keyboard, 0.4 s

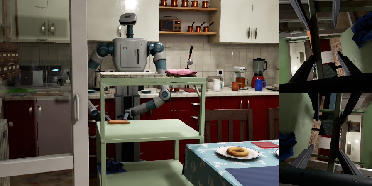R -228 536 2366, 53 16 -83, 3 -98 -17, 81. L -112 536 2389, -12 17 -98, -4 98 17, 81. Base. Camera 1301, 0 12 99, 100 -1 0

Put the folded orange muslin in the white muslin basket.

R> a1 r2 w6 x1 L> a1 r3 w7 x1
